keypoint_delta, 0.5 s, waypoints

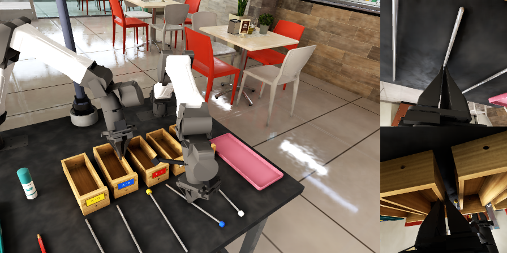R -170 541 602, 30 84 -46, 84 0 55, 6. L 49 567 470, 22 96 -18, 64 -1 77, 3. Camera 1402, 5 56 83, 100 -9 0

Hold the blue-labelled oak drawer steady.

R491427497519495500505498500 L486426513526486478533486485
